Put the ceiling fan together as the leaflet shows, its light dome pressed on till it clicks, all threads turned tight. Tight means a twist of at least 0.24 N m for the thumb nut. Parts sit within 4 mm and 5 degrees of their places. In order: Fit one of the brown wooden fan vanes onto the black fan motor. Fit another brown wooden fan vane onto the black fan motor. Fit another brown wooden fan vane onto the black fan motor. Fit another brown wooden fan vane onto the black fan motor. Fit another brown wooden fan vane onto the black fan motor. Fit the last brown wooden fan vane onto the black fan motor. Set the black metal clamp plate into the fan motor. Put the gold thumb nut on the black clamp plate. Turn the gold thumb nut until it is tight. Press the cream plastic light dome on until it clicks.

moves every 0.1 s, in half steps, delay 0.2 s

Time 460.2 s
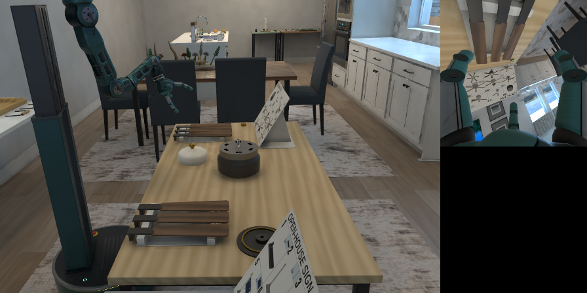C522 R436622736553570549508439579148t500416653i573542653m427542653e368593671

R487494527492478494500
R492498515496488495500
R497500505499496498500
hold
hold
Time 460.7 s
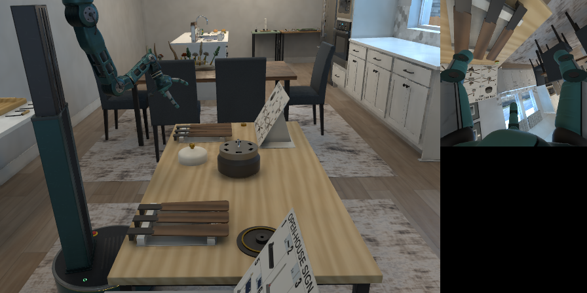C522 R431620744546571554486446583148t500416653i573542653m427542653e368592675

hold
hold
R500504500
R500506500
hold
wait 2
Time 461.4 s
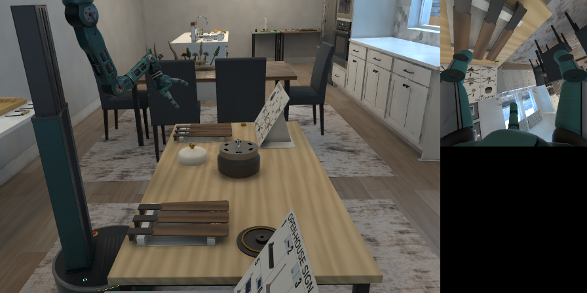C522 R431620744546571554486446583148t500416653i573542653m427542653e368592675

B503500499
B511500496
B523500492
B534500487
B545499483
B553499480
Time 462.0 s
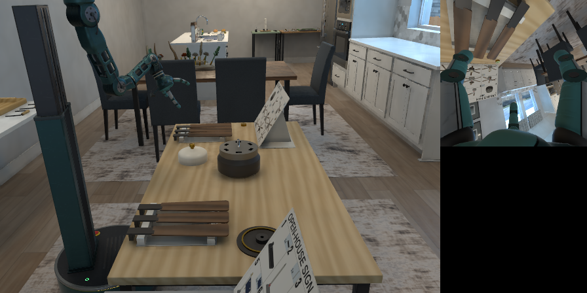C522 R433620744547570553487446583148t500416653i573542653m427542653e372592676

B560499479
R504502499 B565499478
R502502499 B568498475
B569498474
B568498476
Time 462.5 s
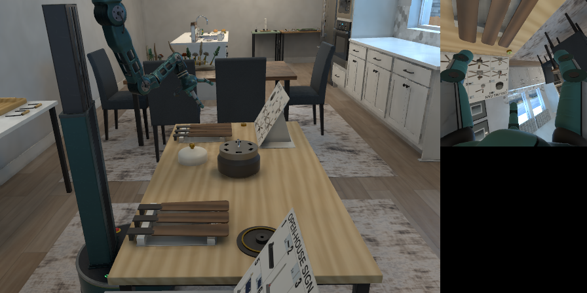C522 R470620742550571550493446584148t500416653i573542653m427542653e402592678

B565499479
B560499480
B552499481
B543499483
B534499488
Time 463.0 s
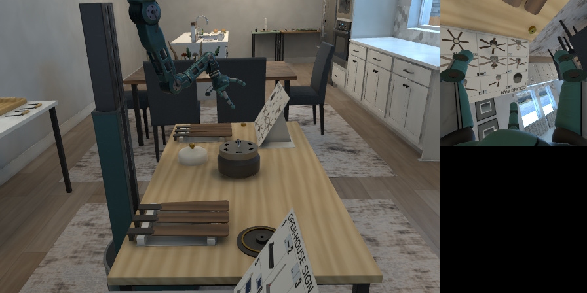C522 R513620736554571545500446584148t500416653i573542653m427542653e438592678

B523500493
B511500497
hold
hold
hold
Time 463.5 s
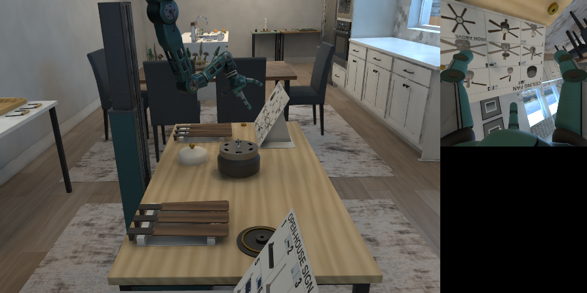C522 R532621731556571543504446584148t500416653i573542653m427542653e455592677

hold
hold
hold
hold
hold
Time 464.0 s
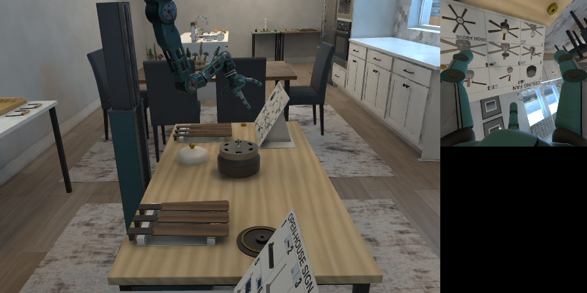C522 R531620731556571543504446584148t500416653i573542653m427542653e455592677

hold
R500508500e501506502
R502524499e501520502
R502538499e501534502
R500540500e503538503
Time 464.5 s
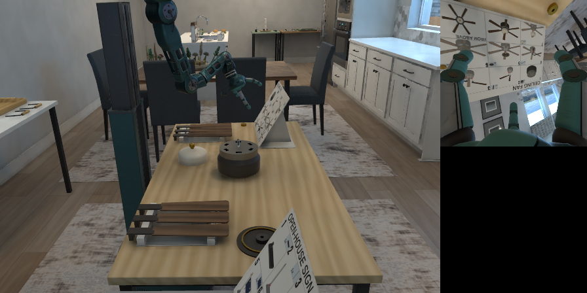C522 R531620731556571543504446584148t500416653i573542653m427542653e455592677

R498530501e503530503
R498514501
hold
hold
R502504499
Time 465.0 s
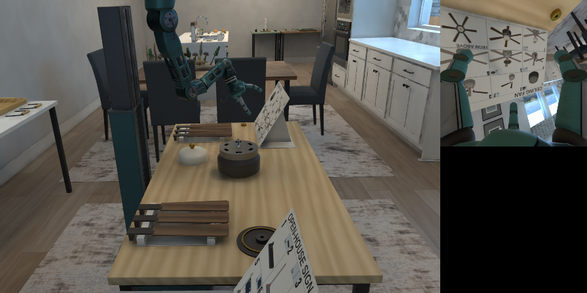C522 R531628731556571543504446584148t500416653i573542653m427542653e455600677

hold
R500500500
R498486501
R496474501499496496500
R482474500496486493500
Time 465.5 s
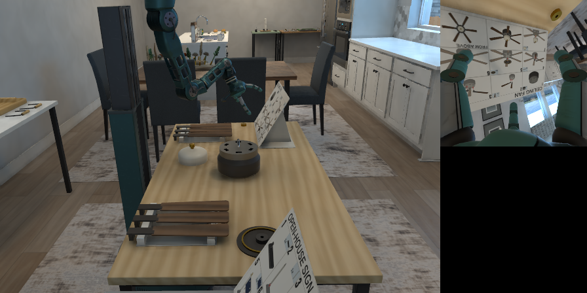C522 R531628731556571543504446584148t500416653i573542653m427542653e455600677

R460488497492476488500
R434508497485468486500
R411528495481462487500
R396542493478460490500
R390550493476458491500
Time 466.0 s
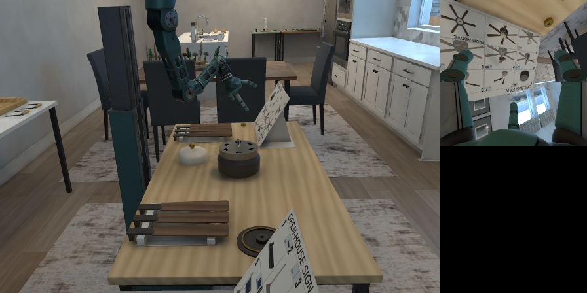C522 R523624731554569547487451586148t500416653i573542653m427542653e449602673

R387554490476454494500
R390558487477452498500
R393560484477448504500
R400560483477446510500
R410562483475448514500
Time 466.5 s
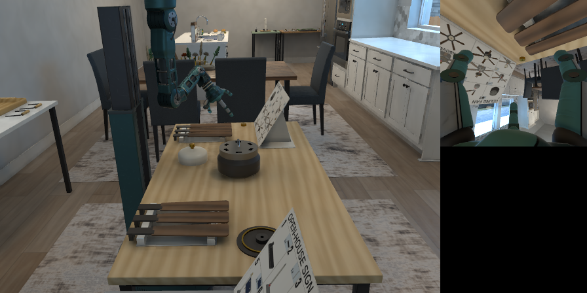C522 R497634729542576551454470583148t500416653i573542653m427542653e435604657

R420562485475450517500
R436560487476456518500
R450558488479464518500
R467556492483474514500
R478550496489484509500
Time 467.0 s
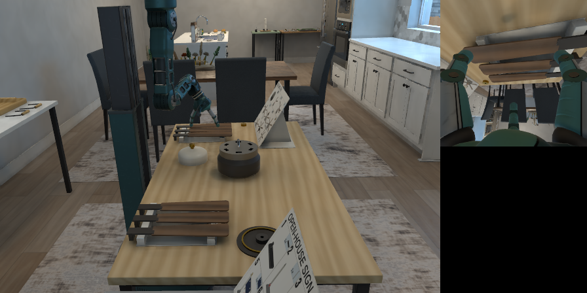C522 R471652725507590543421479557148t500416653i573542653m427542653e432603648

R489536496494492505500
R496520498
hold
hold
hold
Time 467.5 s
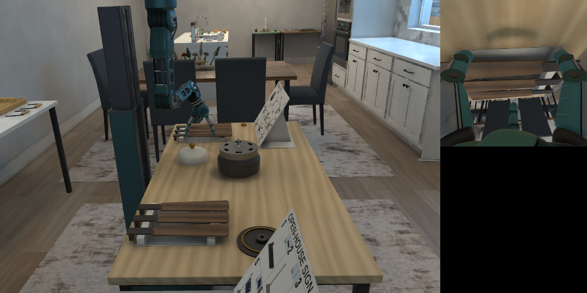C522 R465662723494594535415477547148t500416653i573542653m427542653e433604649

hold
Rt500505500i497498500m503498500
Rm513492504
Rt500506500i497498500m520488506
Ri496498500m520488504
Rm521488502
Rm516491500
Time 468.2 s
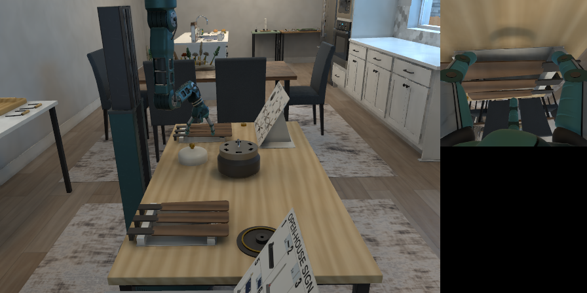C522 R465662723495594535415477548133t500422653i569540653m442533657e433604649

Rm513493499
Rm509495498
Rm507496498
Rm506496497
Rm506497497
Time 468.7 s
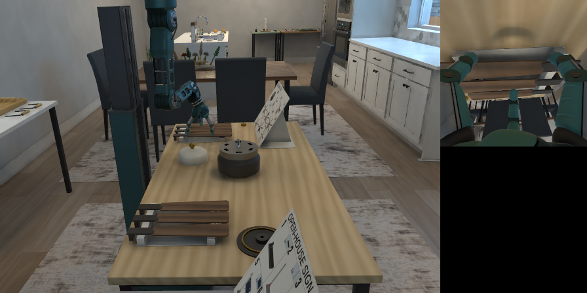C522 R465662723495594535415477548113t500423653i566538653m464521656e433604649

Rm504497497
R498506501t500499500
R500514506
R501524513t500499500
R499532520
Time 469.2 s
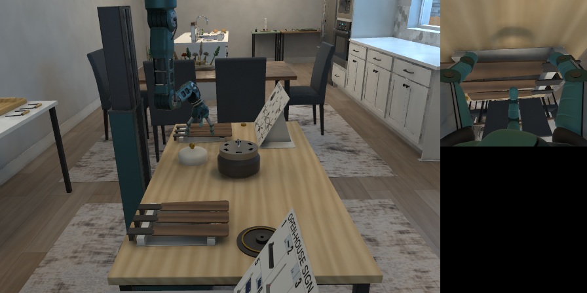C522 R465663723495594535415477548108t500423653i566538653m471517653e433604649

R498536523
R498536523
R499530520
R499518514
R499510508
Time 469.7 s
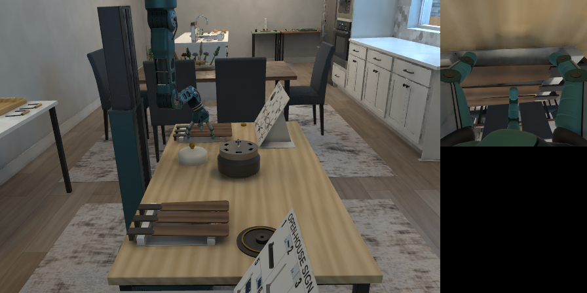C522 R464671728495594535415477548108t500422653i566538653m471517652e434604654

hold
hold
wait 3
Rm508495502
hold
Rm509495501
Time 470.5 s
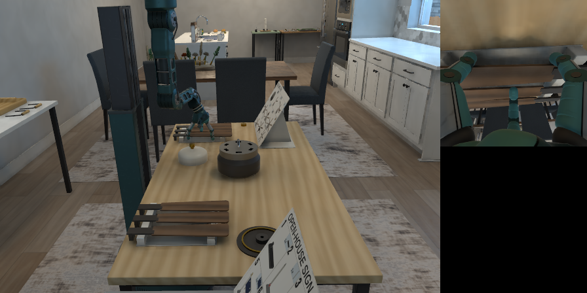C522 R464672730495594535415477548108t500422653i566538653m472516653e435604656

Rm512493499
Rm513493498
Rt500499500m513492497
Rt500494499m515491494
Rt500492499
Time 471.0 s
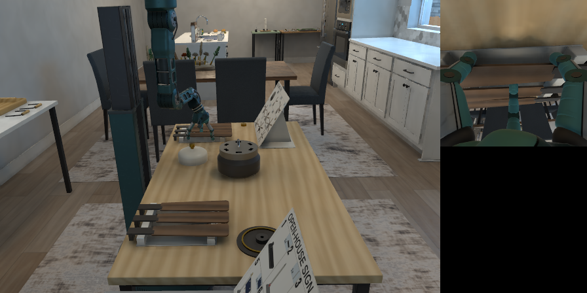C522 R464672730495594535415477548100t500421652i567538653m483510655e435604656

Rt500492498
Rt500494498i498499500
Rt500499499i497498500
Rt500504501i496498500
R500500500
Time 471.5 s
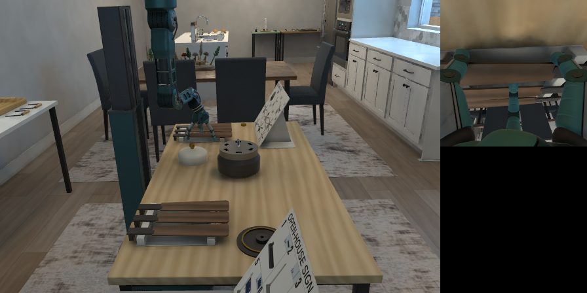C522 R464672730495594535415477548106t500410650i568539652m486508655e435604656

R500490500
R502472499
R506448495502504499500
R514428485502508496500
R529418467503518492500
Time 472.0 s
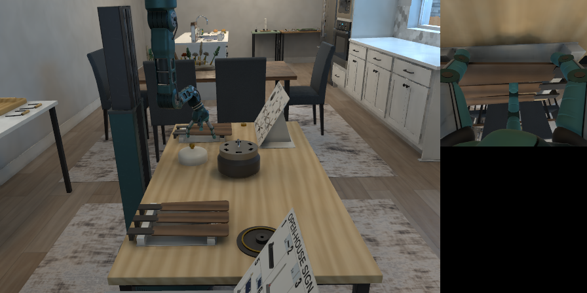C522 R464668729495594535415478548104t500412650i567539651m486508655e435604655

R545418445504528486500
R559424427504538480500
R565432417504542478500
R570438407504546478500
R572442403504548478500
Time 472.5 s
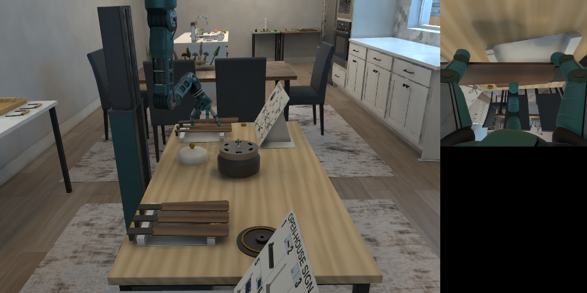C522 R474649719511592537424484563104t500412650i567539651m486508655e432603647

R572446400500550479500
R569450397499550480500
R568456393497548484500
R564460388494548487500
R560462384494548490500
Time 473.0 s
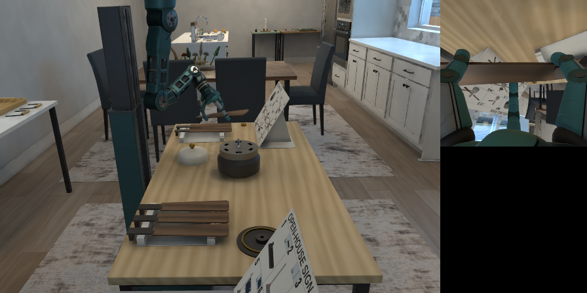C522 R494631690544586526459494591104t500412650i567539651m486508655e424602641

R555466380493546492500
R548472376495542494500
R543476372496540498500
R537480369497538500500
R532486366498536501500
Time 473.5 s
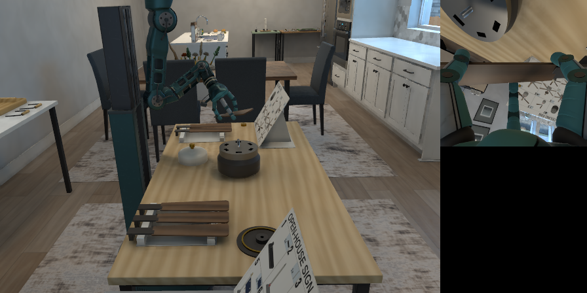C522 R508622658555583502497499600104t500412650i567539651m486508655e420602651

R526492363501532507500
R522494361504530510500
R519500358506528513500
R517506358509524516500
R514514358511522519500
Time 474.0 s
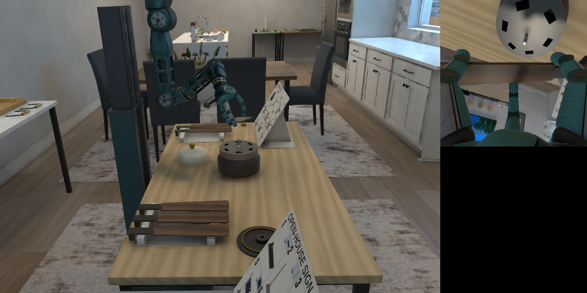C522 R514619622549586488527498596104t500412650i567539651m486508655e434604658

R509524362511520519500
R506538373511516519500
R503550385510512518500
R503558412508510515500
R500558439506508510500
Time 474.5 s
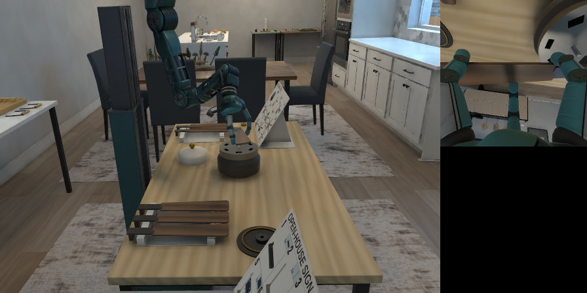C522 R516625588532594492544493590104t500412650i567539651m486508655e456601644

R501546465502504506500
R501530483500502503500
R501518492
R500510497500500500500
hold
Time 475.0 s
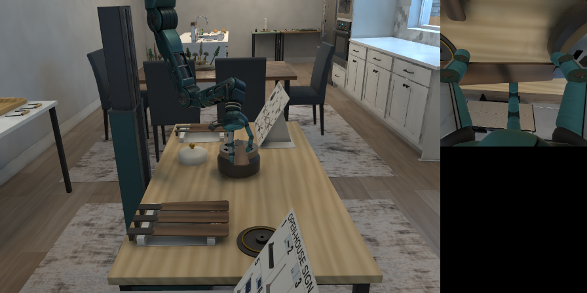C522 R516636576525597494549492587104t500412650i567539651m486508655e461597636

hold
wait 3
R497512500497502497500
R497522500496502495500
R497520500496502495500
R500512500
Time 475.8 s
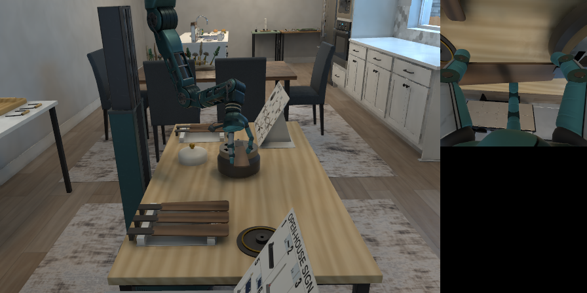C522 R516637576526596494549493587104t500412650i567539651m486508655e461598636

R503508500
R503508500
R500512497503500495500
R496516495506500489500
R493520495508498488500
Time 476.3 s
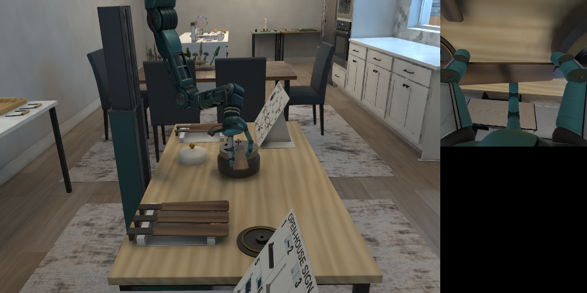C522 R516641576528596492549493587104t500412650i568539651m486508655e459598638

R493518495508500488500
R497512497
R499506498
hold
hold
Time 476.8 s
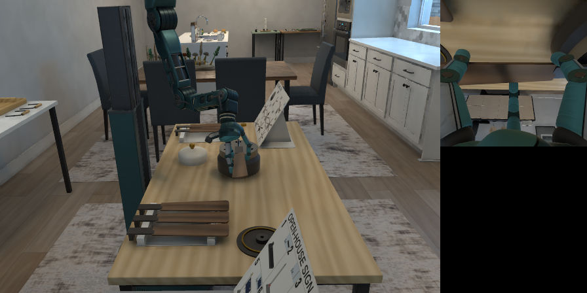C522 R515644575536593498548483586104t500412650i568539651m486508655e456599637

R499508498502500499500
R497516497503498497500
R497520497503498497500
R499520498502500499500
R499518498t500510503i499499502
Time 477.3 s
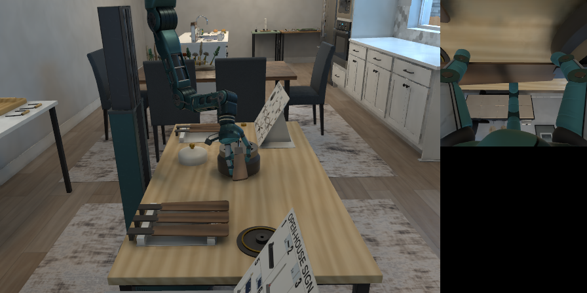C522 R515646575537593499547482586104t500412650i568539651m486508655e456599637

R499516498500500500500t500514504i499500503
R500512500t500517504i498499503
R500510500t500515504
R500506500500498500500t500511503i496498501
Rt500504503i496498500
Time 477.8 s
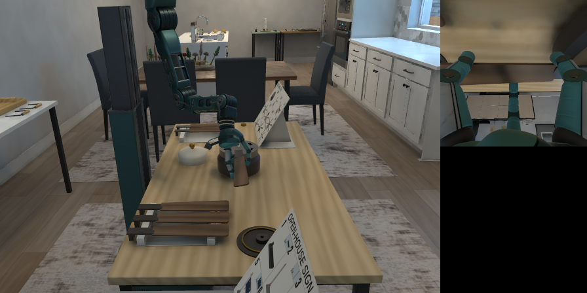C522 R514650575538593500548480586100t500420652i567539654m485509655e455599637

hold
hold
Rt500493499i505503500m494503500
Rt500491498i507504499m492505499
Rt500488496i508504498m492505499
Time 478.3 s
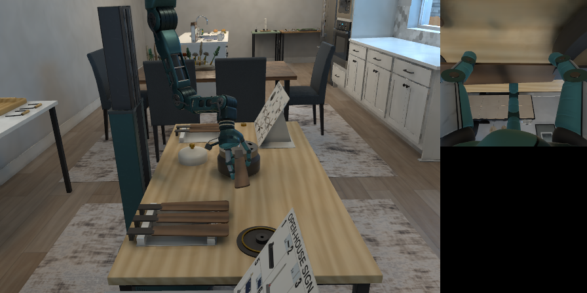C522 R515650575538593500548480586099t500420654i566538653m484509656e455599637

Rt500487494i508505497m491505499
Rt500495497i506503498m494503500
Rt500501500i503502499
R500504500t500505502m499501500
Rt500504501m499500499
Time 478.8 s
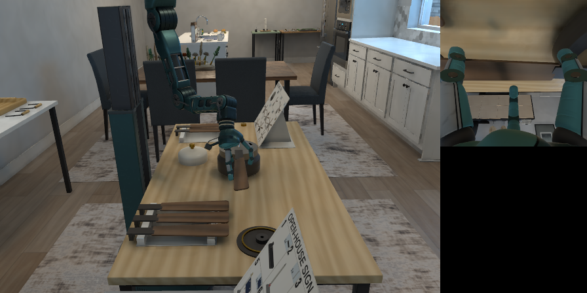C522 R514650575538593501547480586127t500405649i577545651m473516655e455599637

Rt500503501
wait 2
R490488501t500499500
R480472504
R472454522497498500500
R470448548493496498500t500501500
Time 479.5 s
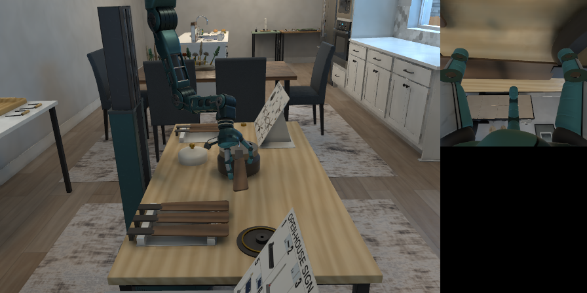C522 R513648575538592500547480586125t500409650i577545651m472516654e455599637

R482452582488494495500m499500499
R495464610482492492500
R507476629482488492500t500501500
R513484637484486490500
R516490640485482489500
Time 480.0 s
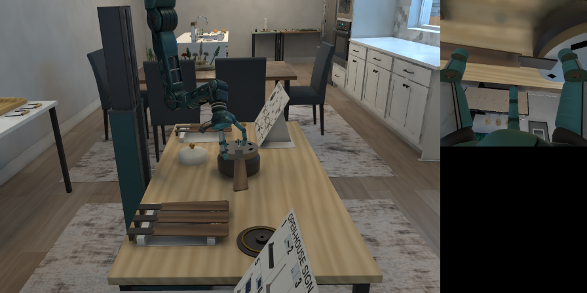C522 R509636593542591492542488590124t500410650i577545651m472516653e445603650

R515494638488480489500
R512498638492478491500
R509502641495474491500
R503506641496470493500
R495510640500468494500t500499500
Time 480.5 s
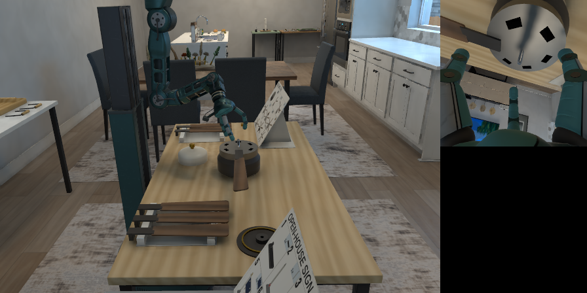C522 R512633626550586489528496596124t500411650i577545651m472516653e426604659

R486514639503466497500
R478516636504464499500
R467520632504460499500
R459524632506456500500
R449528627507452505500
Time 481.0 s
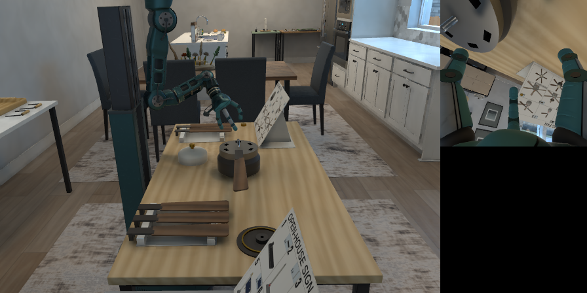C522 R509635665555584504497497600125t500410650i577545651m472516653e421603651

R441532624507450508500
R435534620506450510500
R433536617506450513500
R430538617503450516500
R427540617499450520500
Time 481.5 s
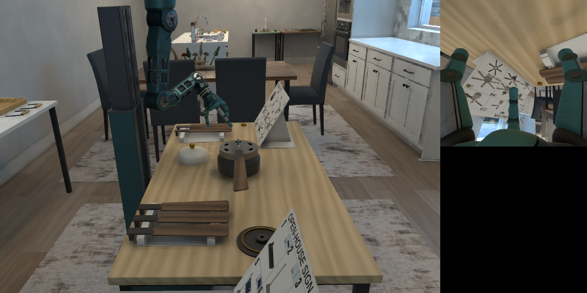C522 R495642698544585529457492590125t500410650i577545651m472516653e425602643

R427540617496452522500
R427542614494452524500
R431544606493454522500
R435546596492456521500
R450548573493466517500
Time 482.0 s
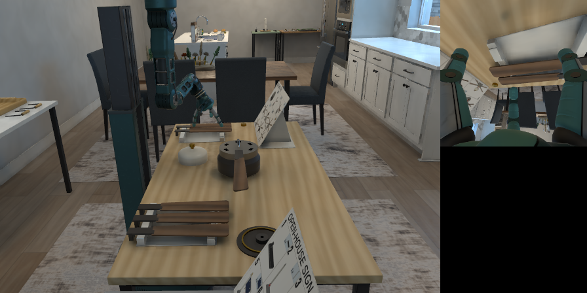C522 R477651725517591539428484568125t500410650i577545651m472516653e434604653

R466546549495478512500
R480536526498488507500
R491522511500494503500
R497510503
hold
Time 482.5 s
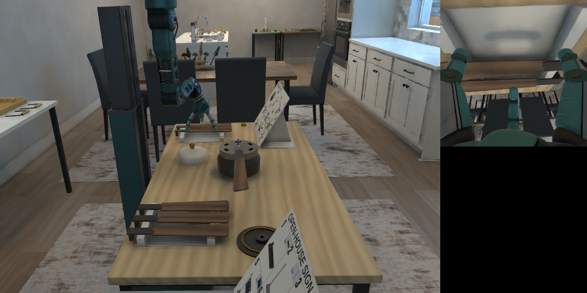C522 R465662742495594535415478548125t500410650i577545651m472516653e437604666

hold
Rt500514502i495497501
hold
Rt500510501i495497501
R500502500i494497501
Ri494497501
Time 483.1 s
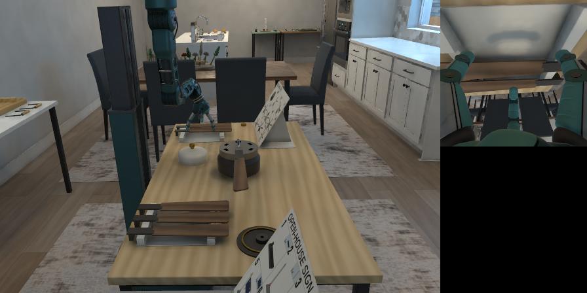C522 R465663742495594535415477548114t500421652i573542652m472516653e437604666

hold
Ri498499500
Rt500499500
hold
Rt500498500
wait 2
R500514506
R499526514
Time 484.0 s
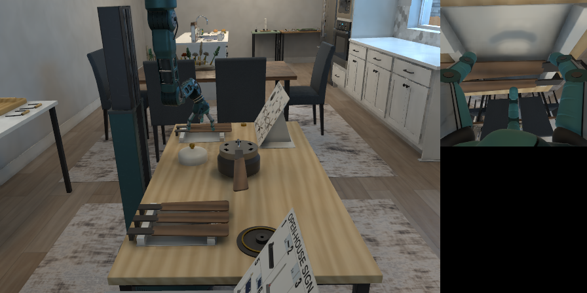C522 R465662742495594535415477548109t500421652i566538653m472516653e437604666

R499532520
R498534523498500501500
R498534523
R499528520
R499518514
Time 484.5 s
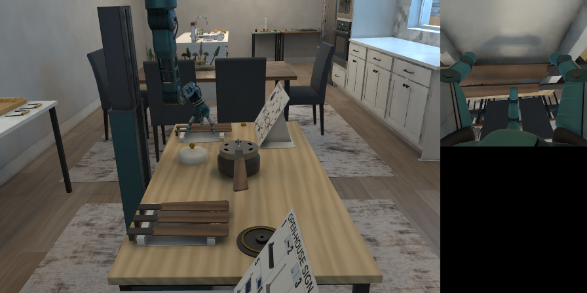C522 R464669746494594534415477548109t500421652i566538653m472516653e438603670

R499510508
hold
hold
hold
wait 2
Rm508495502
